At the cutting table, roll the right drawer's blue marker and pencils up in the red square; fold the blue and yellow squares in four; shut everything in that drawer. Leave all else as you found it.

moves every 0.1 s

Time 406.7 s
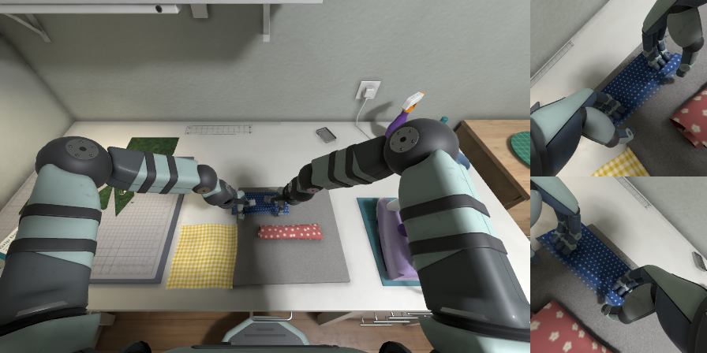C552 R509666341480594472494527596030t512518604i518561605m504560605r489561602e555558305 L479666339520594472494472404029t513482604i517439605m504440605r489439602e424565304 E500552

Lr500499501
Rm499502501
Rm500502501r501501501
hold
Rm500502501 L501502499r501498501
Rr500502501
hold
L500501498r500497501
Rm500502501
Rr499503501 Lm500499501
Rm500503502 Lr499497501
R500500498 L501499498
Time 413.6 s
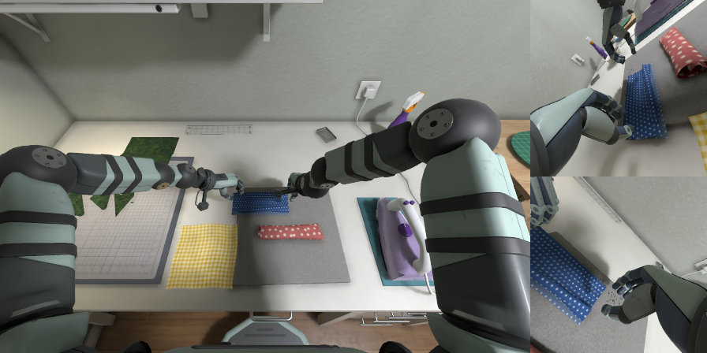C552 R520655349487599496500504600030t513518604i518561605m503561605r490561602e559548302 L472658351519598500415516450021t513476604i517443605m503442605r490441602e412565299 E500552

R508497495503500499500 L497502497504514494500
R508496495504500499500 L497503497504514495500
R509497495504501499500 L497503497504514495500
R509498495503501499500 L497503497504514495500r500501500
R509498496503500499500 L497503498504514494500
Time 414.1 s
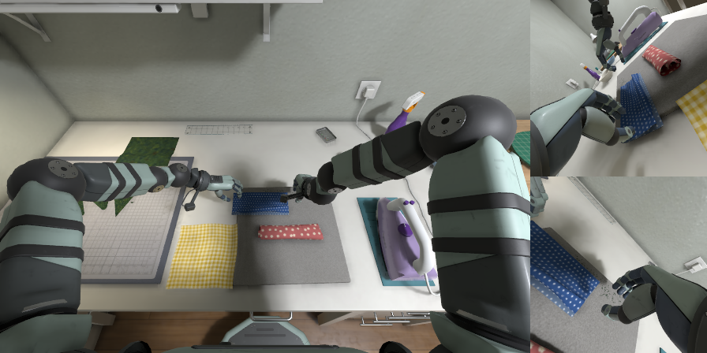C552 R525653347489599502501498600030t513518604i518561605m503561605r490561602e562546301 L470660350529596501407528475024t513479604i517442605m503442605r490441602e411572299 E500552

R508497496503500498500 L498504498504514494500
R508497495503501498500 L498505498504513495500
R508498495503501499500 L498504498504512496500
R507499496503500499500 L498503498503510496500
R506500497 L499503498502508497500
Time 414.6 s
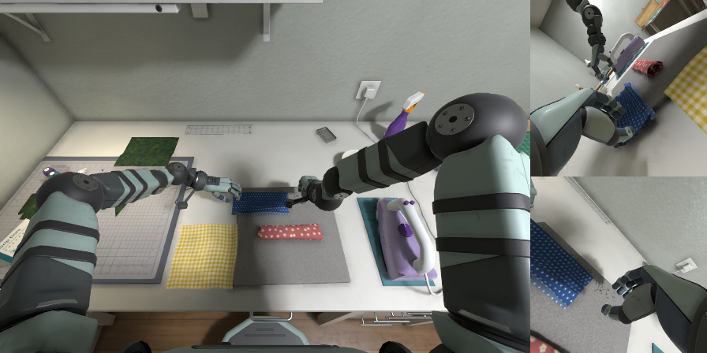C552 R528652345491599507501493600030t513518604i518561605m503561605r490561602e563545300 L469662350537593500407537497024t513479604i517442605m503442605r490442602e413582299 E500552

R504499498501500500500 L500502498501505498500
hold
hold
hold
L500502499
R500500499 L501506500501500501500
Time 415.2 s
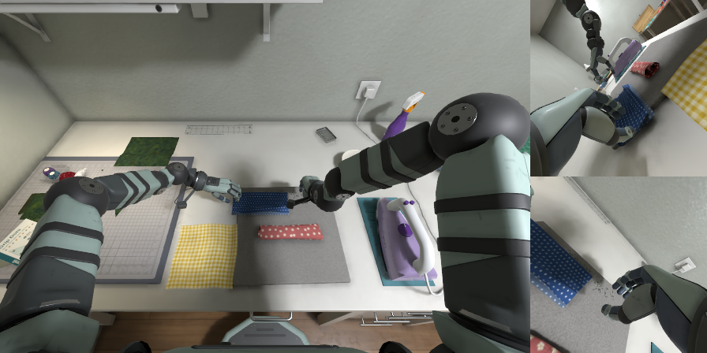C552 R529652345491599508501492600030t513518604i518561605m503561605r490561602e564545300 L469663350538592499408538500024t513479604i517442605m503442605r490442602e414585300 E500552

L501508500
L501508499
L502508498
L502507498
L501504498
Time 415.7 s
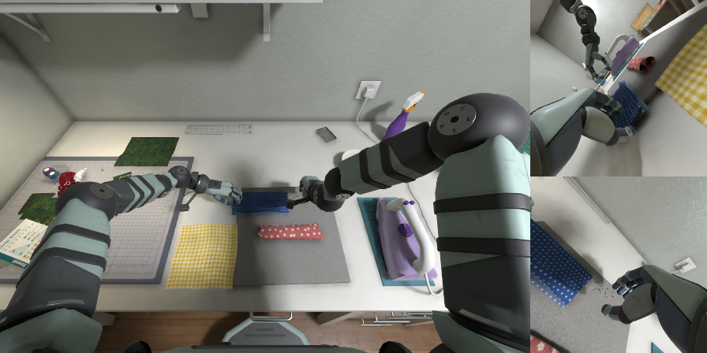C552 R529653345491599508501492600030t513518604i518561605m503561605r490561602e564545300 L469668350537593500407537501024t513479604i517442605m503442605r490442602e416589299 E500552

hold
L501499499
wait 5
L501500498
hold
hold
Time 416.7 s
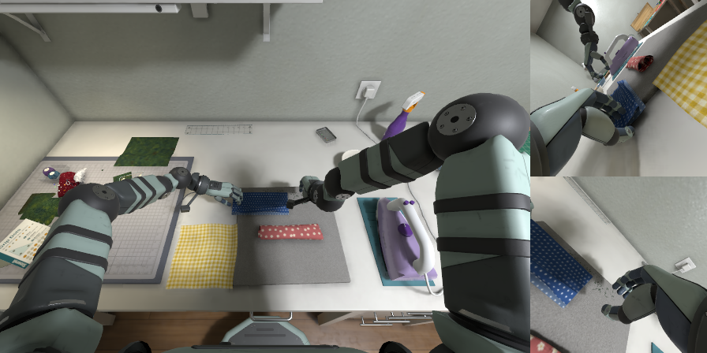C552 R529653345491599508501492600030t513518604i518561605m503561605r490561602e564545300 L470669350537593500407537501024t513479604i517442605m503442605r490442602e416590299 E500552

hold
hold
L501500499
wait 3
L500500498
hold
L501500498
hold
hold
L501500499500499499500t500499500i500501500r500501500
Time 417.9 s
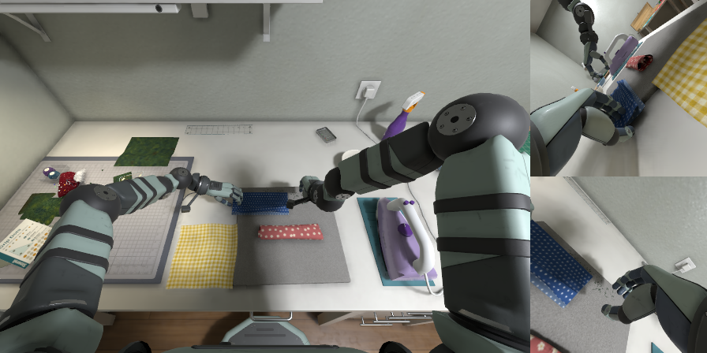C552 R529652345491599508501492600030t513518604i518561605m503561605r490561602e564545300 L470669350537593500407537501024t513479604i517442605m503442605r490442602e416590300 E500552

L502500499500499497500t500495499i500504499m500501500r500503500
L502500498500499496500t501489497i500506498m500503499
L502499498500500495500t501490498i500506499r500505500
L502498499501500494500t501488497i500506499m500504499
L502499499501500494500t501491497i500505499m500504499r499504500
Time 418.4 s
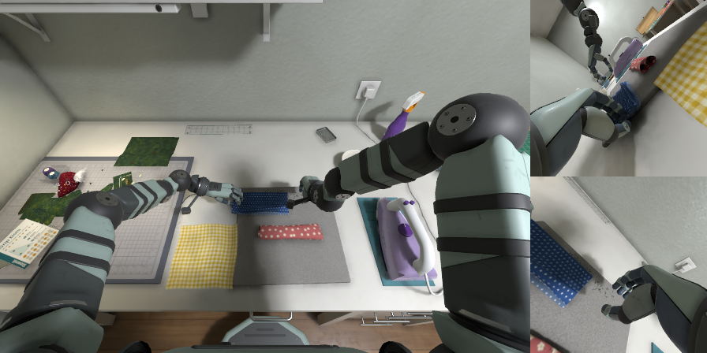C552 R529653345491599508501492600030t513518604i518561605m503561605r490561602e563545300 L471669350544590500410544500008t514468602i517449604m503445604r490447602e416595298 E500552

L502499498500500494500t500493498i500505499
L502499498500500494500t500495499i500504499m500503500r500503500
L502499498500500496500i500504499m500503500r500503500
L502498498t500495499i500505499m500503500r500503500
L502497498t500495498i500506498m500503499r500503500
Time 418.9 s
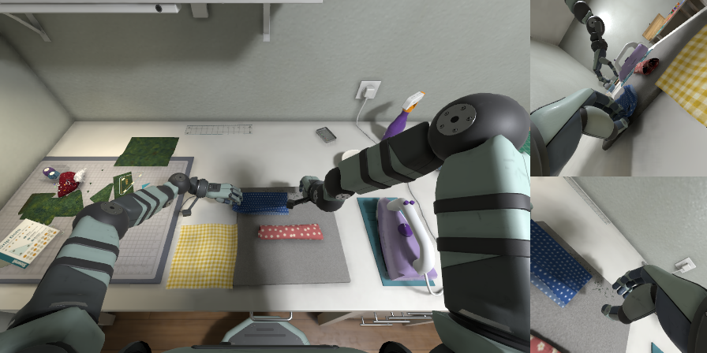C552 R529652345491599508501492600030t513518604i518561605m503561605r490561602e564545300 L472669350551586500414551500000t514463601i518451604m503450604r489451602e417601296 E500552

Lt500494498m500503500
L502497498i499507498r500502500
Lm500502500
L501497499t501493497i499508498m500503499r500502500
hold
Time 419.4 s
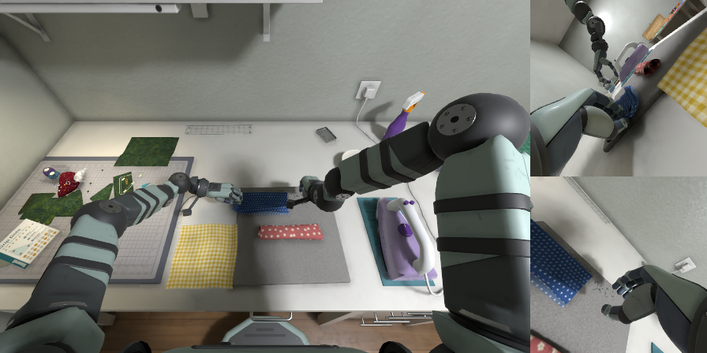C552 R529653345491599508501492600030t513518604i518561605m503561605r490561602e564545300 L472668350551586500414551500000t513463602i517452605m503452604r489454602e416600296 E500552

Lt501492497i500508497
L501498498r500501500
Li500508497
Lr500501500
Lm500502499
Lt501491497
L500498498
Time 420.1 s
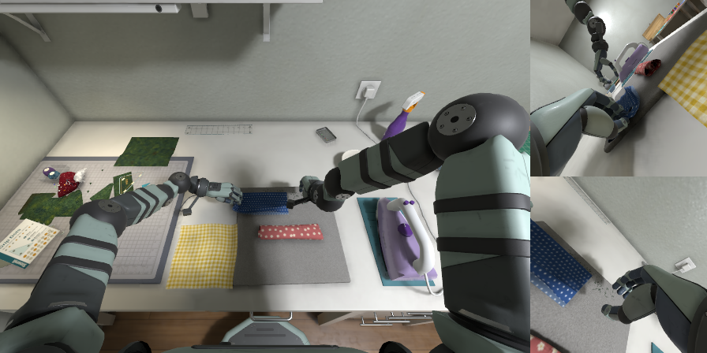C552 R529653345491599508501492600030t513518604i518561605m503561605r490561602e564545300 L472668350551586500414551500000t514463602i518452605m503453604r489456602e416599296 E500552

L499497498i499509497
L497495499500500501500m500503500r500501500
L494494499500500502500
L492493498500500503500t501491496i499510497
L491494498t501490496r500501500
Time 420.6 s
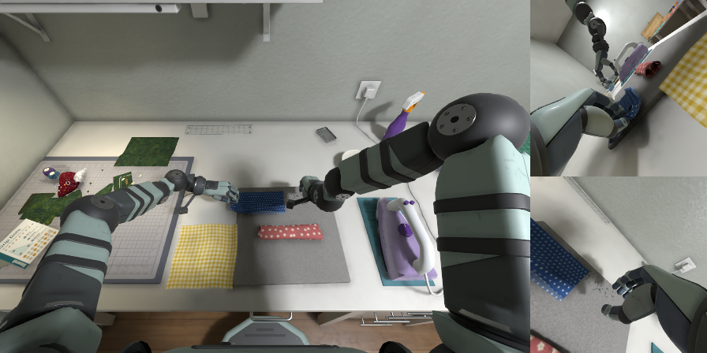C552 R529653345491599508501492600030t513518604i518561605m503561605r490561602e563545300 L470666350549587500413549500000t514463602i518452605m503454604r489457602e414596297 E500552

L490494498500500502500i499511496m501503499
L489495498500500502500r500501500
L488496498500500502500t501489495
L487497498500500502500r500501500
L488496499500500502500
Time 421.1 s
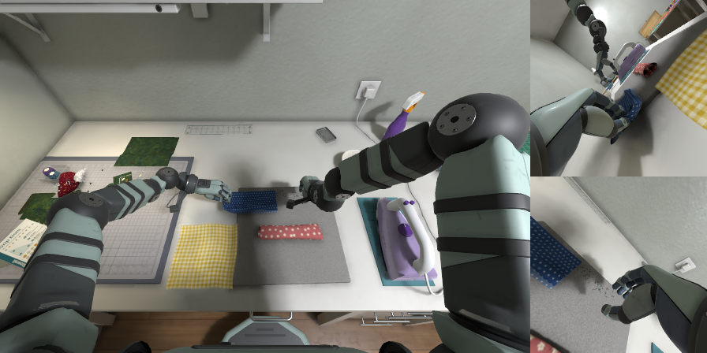C552 R529653345491599508501492600030t513518604i518561605m503561605r490561602e564545300 L463664350546589500411546500000t514463603i517452605m504455604r489458602e411593296 E500552

L488496499500500502500
L488497498500500502500
L488497498501500502500
L488497498501500502500
L488497499500500503500
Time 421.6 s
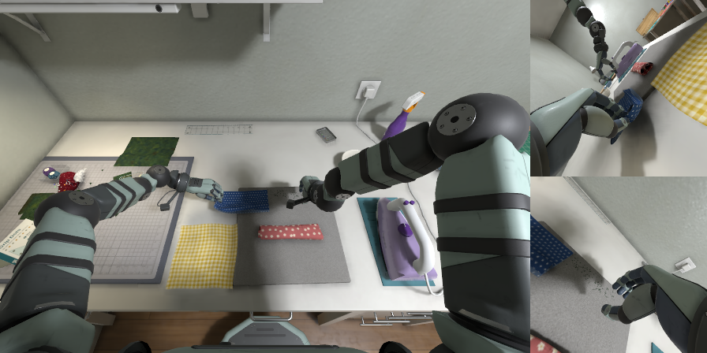C552 R529652345491599508501492600030t513518604i518561605m503561605r490561602e564545300 L456663350543590501410543500000t514463603i517452605m504455604r489458602e408590295 E500552

L488498499
L489497499500500502500
L491498498500500502500
L493498498500501502500
L495498498
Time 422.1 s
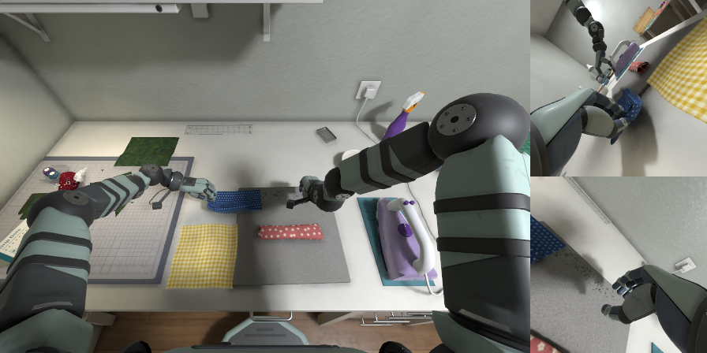C552 R529652345491599508501492600030t513518604i518561605m503561605r490561602e564545300 L450662350539592500408539500000t514463603i517452605m504455604r489458602e407589295 E500552

L498498499500500501500
hold
L501499498
hold
hold
L500497498500499501500
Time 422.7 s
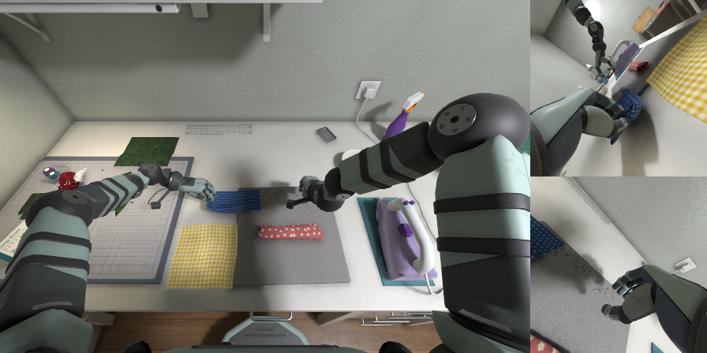C552 R529653345491599508501492600030t513518604i518561605m503561605r490561602e564545300 L450662350539592500408539500000t514463603i517452605m504455604r489458602e407588295 E500552

L499495498
L500493499500499503500
L503491499500498504500
L507488499500498505500
L510487498500499505500
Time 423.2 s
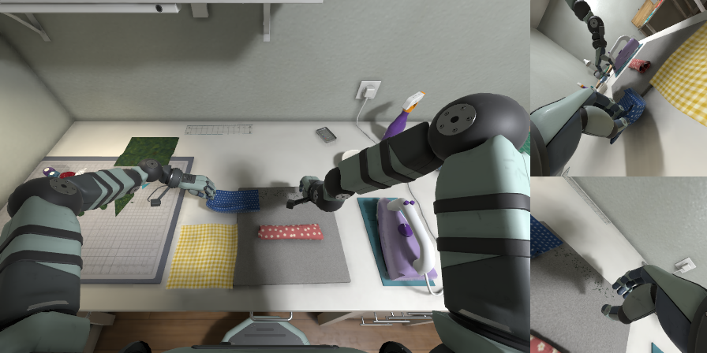C552 R529652345491599508501492600030t513518604i518561605m503561605r490561602e564545300 L450659350534594501406534497000t514463603i517452605m504455604r489458602e406580296 E500552

L512487499500499505500
L511489499500499505500
L511490500500500505500
L511491500500500505500
L511492499500499506500
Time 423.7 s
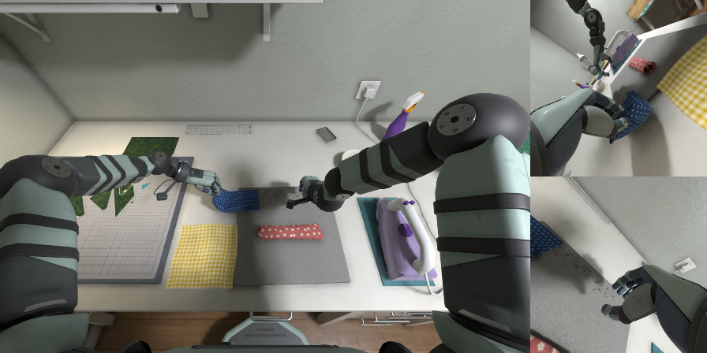C552 R529653345491599508501492600030t513518604i518561605m503561605r490561602e564545300 L456653350524597501403524496000t514463603i517452605m504455604r489458602e409569298 E500552

L510492499500499506500
L511493499500500505500
L510494499500500505500
L510496499500499505500
L510496500500499506500
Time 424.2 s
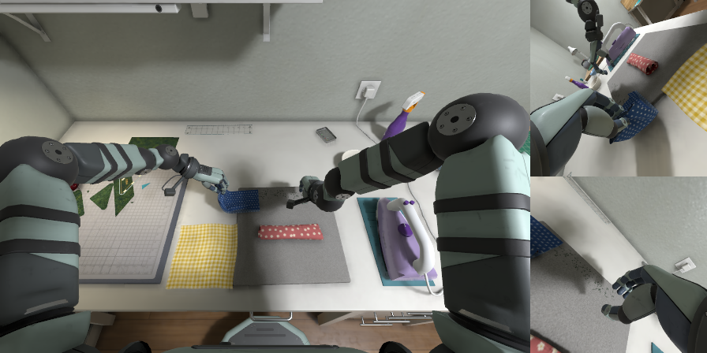C552 R529653345491599508501492600030t513518604i518561605m503561605r490561602e563545300 L460651350516599501401516495000t514463603i517452605m504455604r489458602e414561300 E500552

L509497500499499506500
L509497500500500505500
L509498499500500505500
L508498499500499506500
L508498499500499506500
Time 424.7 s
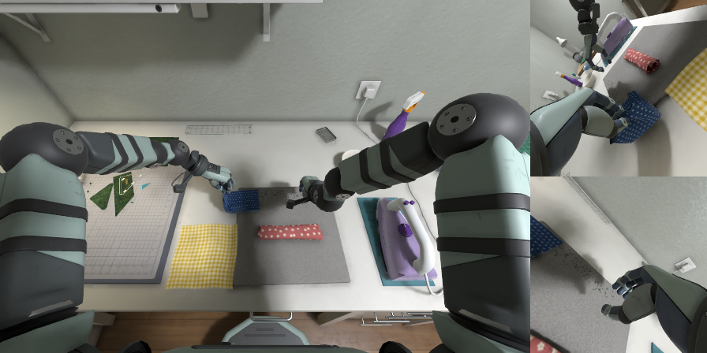C552 R529653345491599508501492600030t513518604i518561605m503561605r490561602e563545300 L465650351504600501400504493000t514463603i517452605m504455604r489458602e421556301 E500552

L508498499500500505500
L508498499500500505500
L508499499499499505500
L509499500499499505500
L508499500500500505500
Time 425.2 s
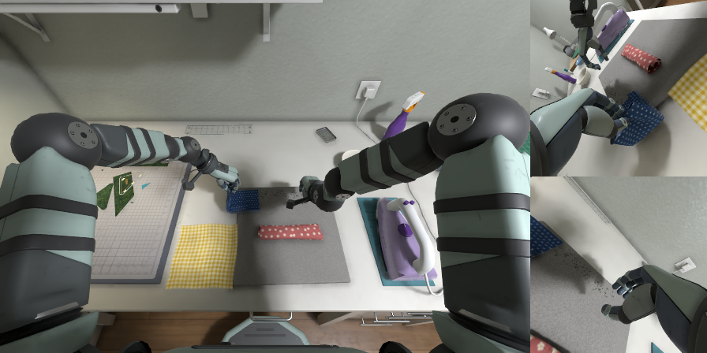C552 R529653345491599508501492600030t513518604i518561605m503561605r490561602e563545300 L469650351495600500400495493000t514463603i517452605m504455604r489458602e427553302 E500552

L508499499500500506500
L508500499500500506500
L508501499500500505500
L508501500500500505500
L508502500500499505500
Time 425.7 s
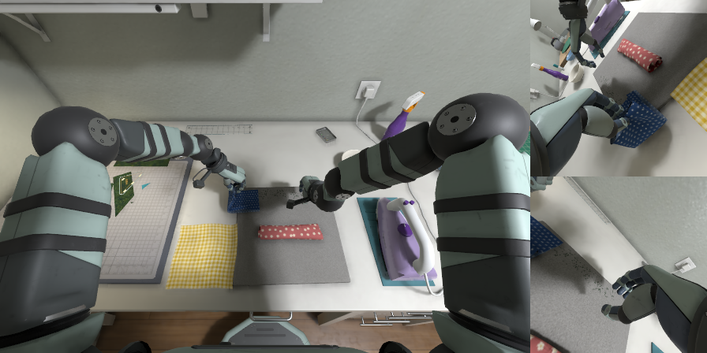C552 R529653345491599508501492600030t513518604i518561605m503561605r490561602e563545300 L472650351486599499401486493000t514463603i517452605m504455604r489458602e434551303 E500552

L508502499500499505500
L508503499499500506500
L507502499499500506500
L507503499500500505500
L508503499500500505500
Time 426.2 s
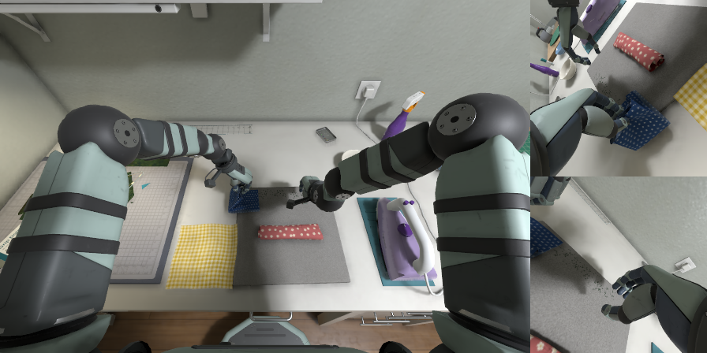C552 R529653345491599508501492600030t513518604i518561605m503561605r490561602e563545300 L476652352475597498403475492000t514463603i517452605m504455604r489458602e442551304 E500552

L508504499500500505500
L508503499500500505500
L507504500500500505500
L507505500500500505500
L507506499499500506500
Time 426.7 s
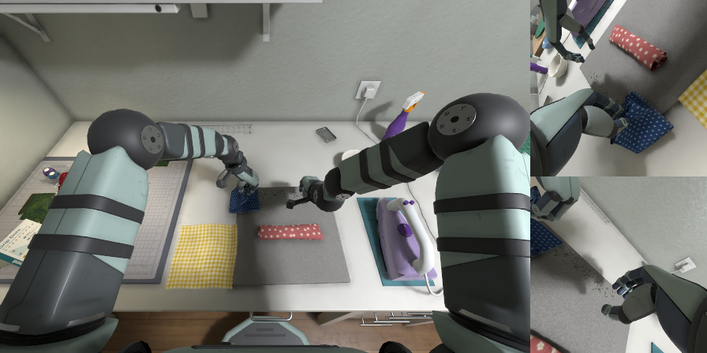C552 R529653345491599508501492600030t513518604i518561605m503561605r490561602e563545300 L479654352467594498406467492000t514463603i517452605m504455604r489458602e449553304 E500552

L507506499499500506500
L507506499500500505500
L506505499500500504500
L505504499500500503500
L503504499500500503500
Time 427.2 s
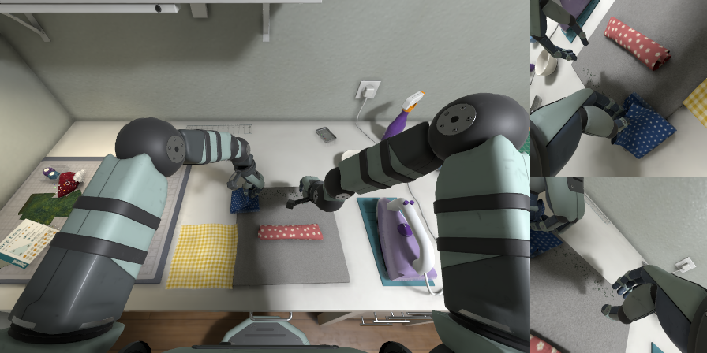C552 R529653345491599508501492600030t513518604i518561605m503561605r490561602e563545300 L483658352459591497409458493000t514463603i517452605m504455604r489458602e456557304 E500552

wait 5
L499499498
hold
L499499499
hold
hold
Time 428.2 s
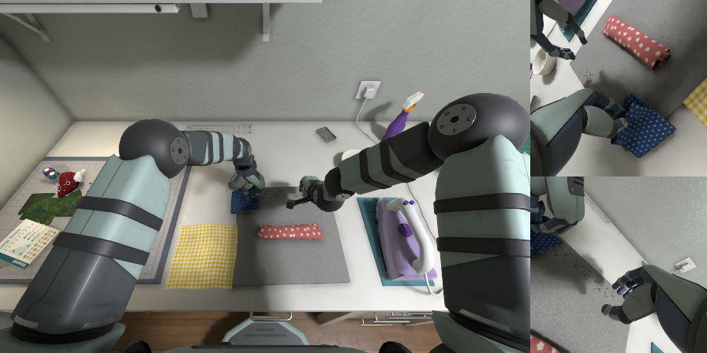C552 R529653345491599508501492600030t513518604i518561605m503561605r490561602e563545300 L483658352458591497410457493000t514463603i517452605m504455604r489458602e457557304 E500552

L502502498
L504505498500499501500
L505506499500499502500
L504506499500500503500
L504506499500500503500
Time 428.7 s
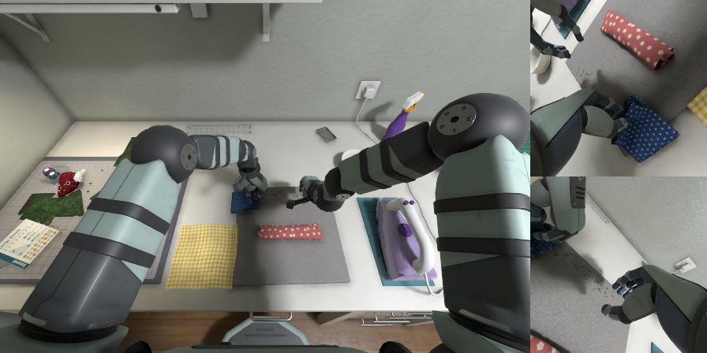C552 R529653345491599508501492600030t513518604i518561605m503561605r490561602e563545300 L485661352455589496411455492000t514463603i517452605m504455604r489458602e460560304 E500552

L504506499500500502500
L503507498500500502500
L501507498500500502500
L501504498500500502500
hold
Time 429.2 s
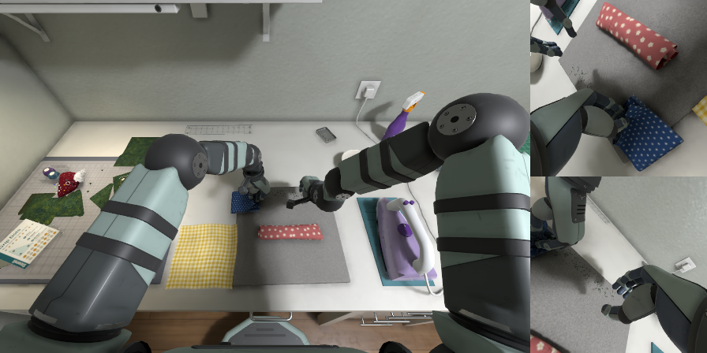C552 R529653345491599508501492600030t513518604i518561605m503561605r490561602e563545300 L486664352452587496413451492000t514463603i517452605m504455604r489458602e463564304 E500552

hold
hold
L501499499
L502500499
L504500499
L504500499
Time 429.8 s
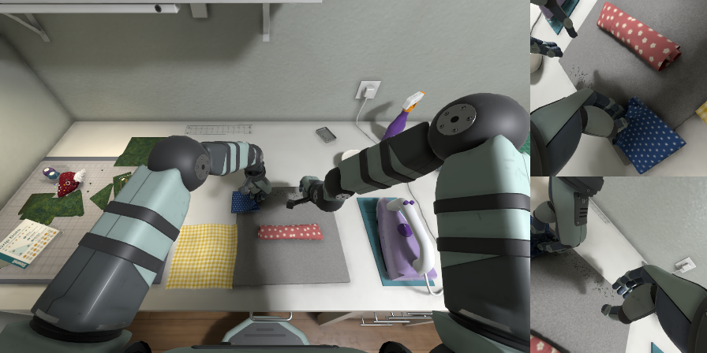C552 R529653345491599508501492600030t513518604i518561605m503561605r490561602e563545300 L487664352451587496413451492000t514463603i517452605m504455604r489458602e464565304 E500552

hold
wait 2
Lt501491496i500510496m500502499r500499500
Lt500497499i500505498m500499500r500496500
L500498499t499505501i500500499m500497500r500493500
Lt499508502i499498500m500496501r500493500
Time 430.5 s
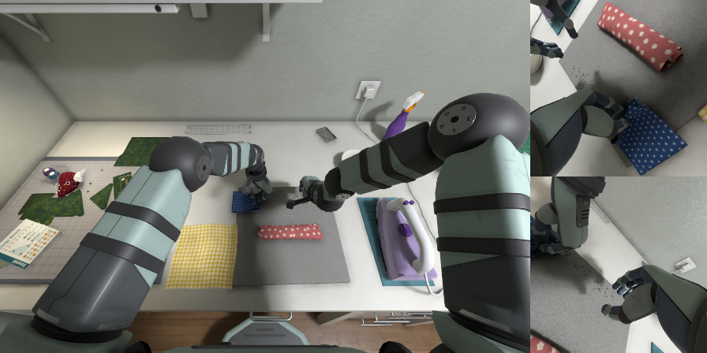C552 R529653345491599508501492600030t513518604i518561605m503561605r490561602e563545300 L488664352451587496413451492000t514464603i518452605m504454605r489455602e465565304 E500552

Lt499509502m500496501r500495500
Lt499505502m500498501
Lt500505500i500496500m500496500r500496500
Lt500503500
hold
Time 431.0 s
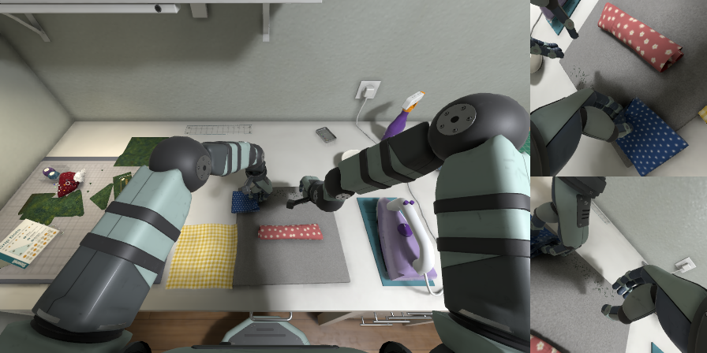C552 R529653345491599508501492600030t513518604i518561605m503561605r490561602e563545300 L488664352451587496413451492013t513474604i517448605m504448605r489448602e465565304 E500552

hold
L500499498t500503500i500497500m500497500r500497500
L500498498500500498500i500498500
L502497499t500503500i500497500m500497500r500497500
L503496499500500497500t500503500i500497500m500497500r500497500
L505495499501500497500t500503500r500497500
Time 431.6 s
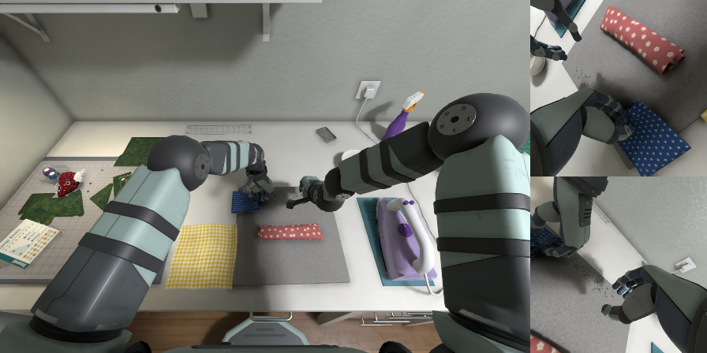C552 R529653345491599508501492600030t513518604i518561605m503561605r490561602e563545300 L489664352453588496412453493020t512477605i517445605m504444605r489444602e464565304 E500552

L506493500501499496500i500498500m500498500
L506492499500500495500
L505491498500500494500
L504489499501500493500
L502488499501500491500
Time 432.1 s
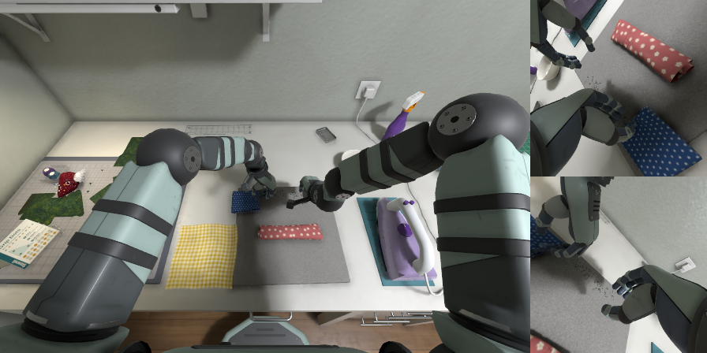C552 R529653345491599508501492600030t513518604i518561605m503561605r490561602e563545300 L493660353461592497408461492024t512479604i517442605m504442605r489442602e461561304 E500552

L500489499501500490500
L497490498501500490500
L496490498501500492500e479498503
L496492499500500494500e481501502
L496495499500500496500e490501501
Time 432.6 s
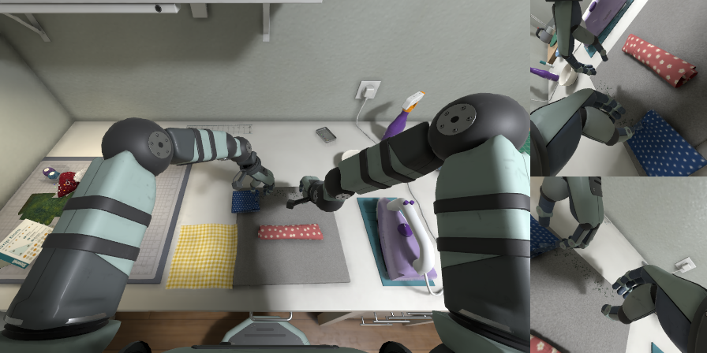C552 R529653345491599508501492600030t513518604i518561605m503561605r490561602e563545300 L493655353477597498403477491024t512479604i517442605m504442605r489442602e450558305 E500552

L498498498
hold
hold
hold
B497501500
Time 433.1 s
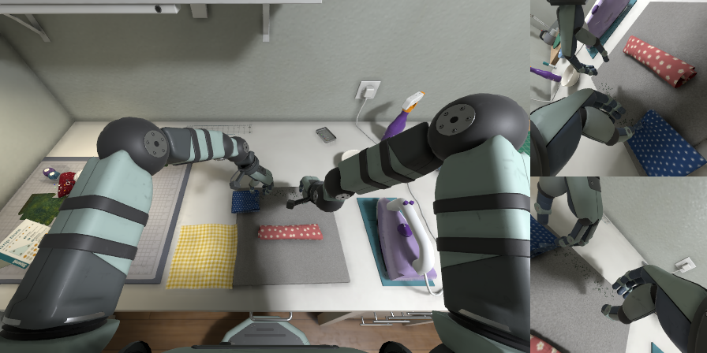C552 R529653345491599508501492600030t513518604i518561605m503561605r490561602e563545300 L492655353479598498403479491024t512479604i517442605m504442605r489442602e450557305 E500552

B489504500
B477508500
B465513500
B455516500
B447519500
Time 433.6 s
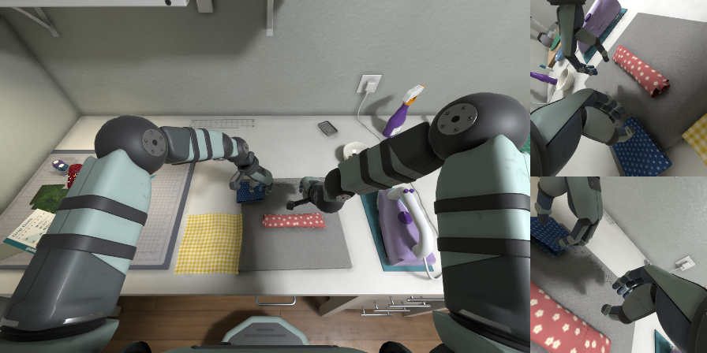C553 R529653344491599508501492600030t513518604i518561605m503561605r490561602e563545298 L492654351479598498403479491024t512479604i517442605m504442605r489442602e449556304 E500552

B441521500
B439522499
B440522499
B443521500
B448518500
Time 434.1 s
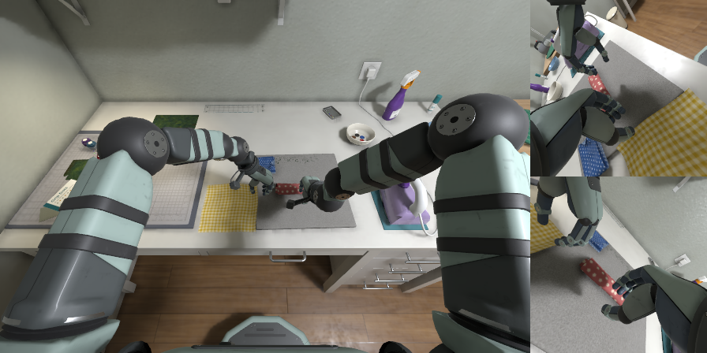C552 R529652346491599508501492600030t513518604i518561605m503561605r490561602e563545301 L492654353479598499403479491024t512479604i517442605m504442605r489442602e450558306 E500552

B455516500
B465513500
B476509500
B488504500
hold
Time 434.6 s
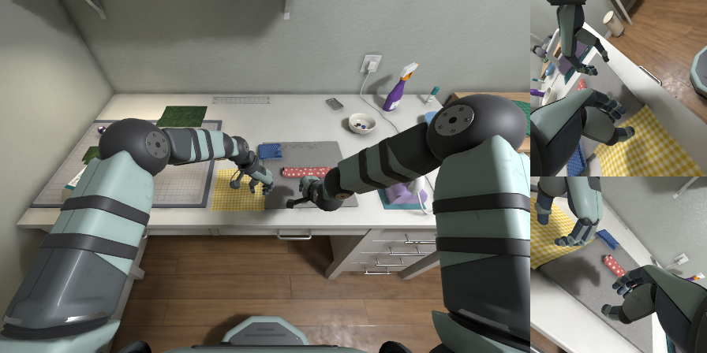C552 R529653347491599508501492600030t513518604i518561605m503561605r490561602e564546302 L493654354479598499403479491024t512479604i517442605m504442605r489442602e451558307 E500552

hold
hold
hold
hold
hold
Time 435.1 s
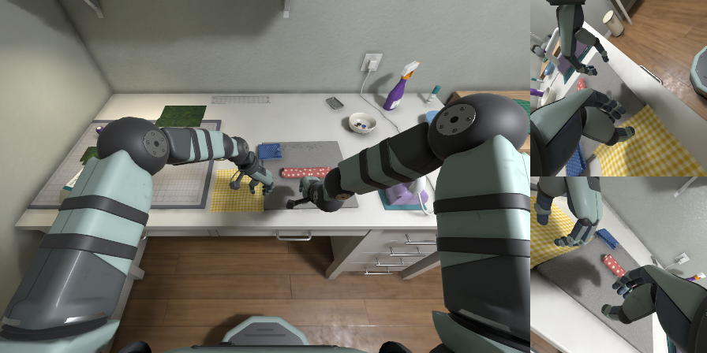C552 R529653345491599508501492600030t513518604i518561605m503561605r490561602e563545300 L492655352479598498403479491024t512479604i517442605m504442605r489442602e450557305 E500552

hold
hold
hold
R497499499 L496499499500497500500
R493499498499500501500i500499500r500499500 L493499498500494499500
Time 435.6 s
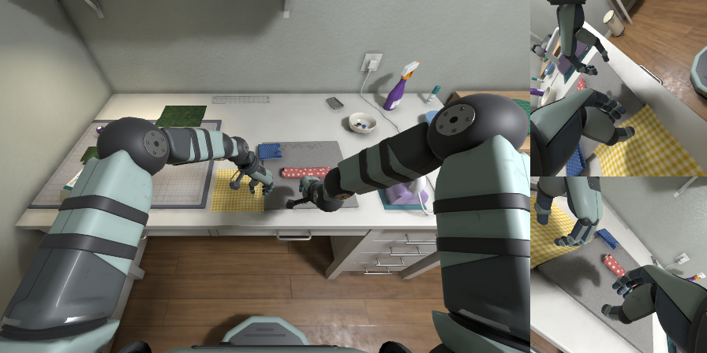C553 R529653345491599508501492600030t513518604i518561605m503561605r490561602e563545300 L492655353479598498403479491024t512479604i517442605m504442605r489442602e449557305 E500552

R489499498t500503500i500498500m500499500 L489498498499491499500
R486500499498500501500t500500501i500499500 L486499498499488499500
R485501499497499501500t500503500i500499500 L485499498499486498500
R484501499497499501500t500499500 L484500498499485498500
R483501498498500502500 L483500498498485499500
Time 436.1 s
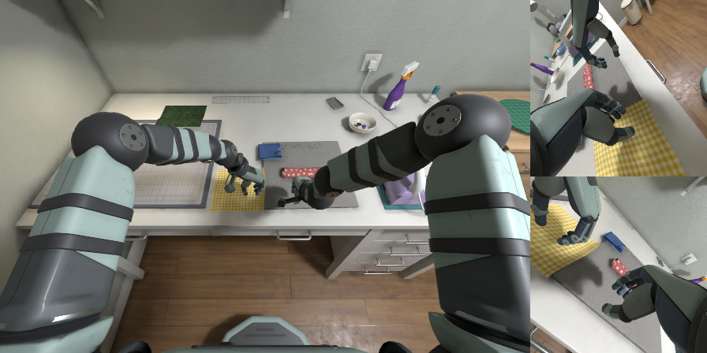C552 R522653345489599503500497600027t513520604i518559605m503560605r490560602e559546301 L485655352483598492407481469024t512479604i517442605m504442605r489442602e442555305 E500552

R483501498498500502500t500499500m500499500r500499500 L484499497498485499500
R484502498497500502500 L484499497499485498500
R484502499497499501500t500501500 L485500497499485498500
R484503499498499501500t500504500i500498500m500499500 L485500497498484499500
R484502499498500502500t500501500i500499500 L485500497498484499500t500501500i500499500r500499500
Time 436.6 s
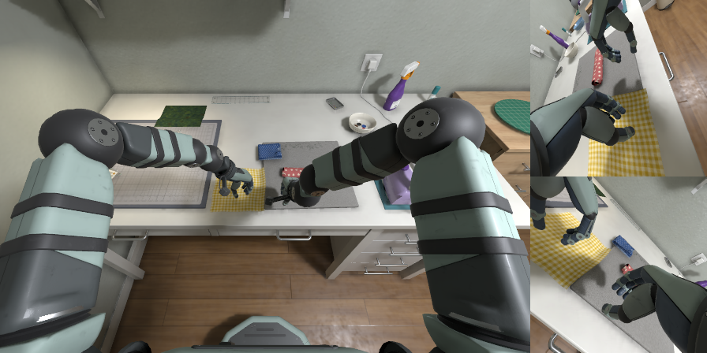C552 R513655345486599499500501600026t513520604i518559605m503559605r490560602e554548302 L477655351489598484419482445024t512479604i517442605m504442605r489442602e434553304 E500552

R484503498498500502500 L486500497499485498500
R484503498498499501500i500501500 L487500497499485498500
R483503498498499501500 L487499497499485499500
R482503499498500501500 L486500496499485499500
R480504498498500501500 L487501495499484498500
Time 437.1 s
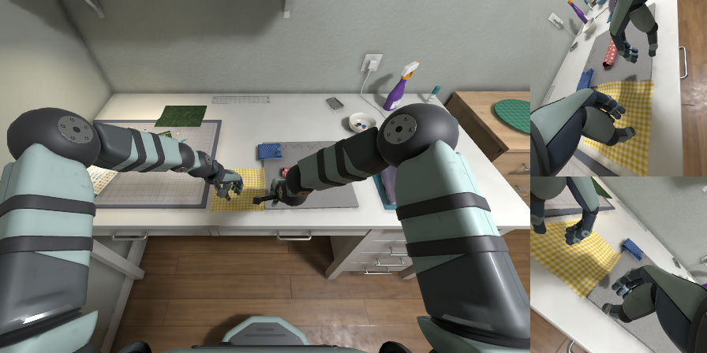C552 R504657345484599495499505600026t512520604i518559605m503558605r490560602e548551303 L470655350497598480437483424026t512480604i517441605m504442605r489441602e427551302 E500552

R480504498498500502500 L486501495500484498500
R481504498498500502500 L486501495500485497500
R482505498498499501500 L486502494500485497500
R482506498498499501500 L486504493500485498500
R484506499498500501500 L487505493500485498500e487506497
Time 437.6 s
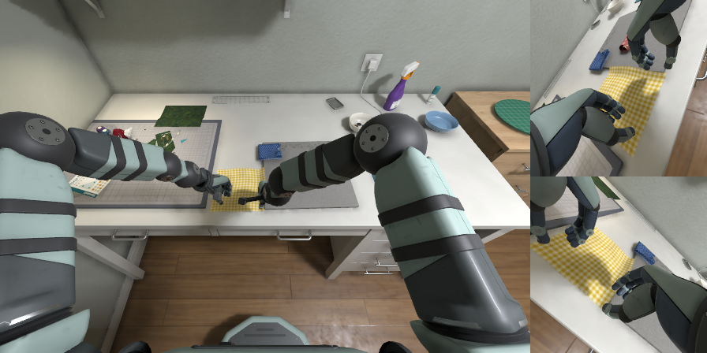C552 R494659344482598491498509600026t512520604i518559605m503558605r490560602e542555304 L463656347507598480458485411026t512480604i517441605m504442605r489441602e420551299 E500552

R486507498498500501500 L489506494500485498500e487508497
R489507498498499501500 L489508494500484498500
R493508499498499501500 L491509495500485497500
R496509499498500501500 L493509495500485497500
R499510499499500501500 L497510496500486498500
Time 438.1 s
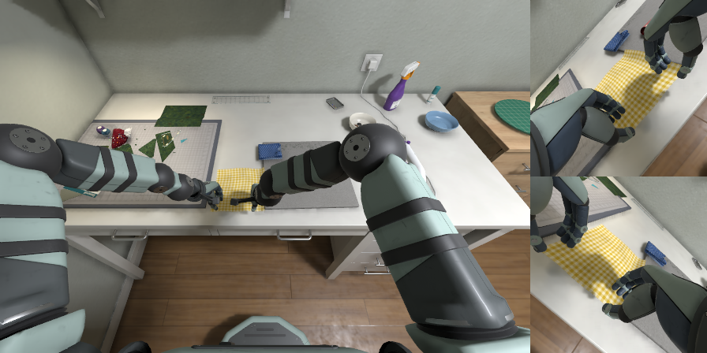C552 R488664344480597486497513599026t512520604i518559605m503558605r490560602e538560304 L457661345518597484486486402026t512480604i517441605m504442605r489441602e414555298 E500552

R501511499 L499511497500488499500
R502510499 L500514498500493499500
R501508499 L500516499
R500504499 L500511499
L501504499
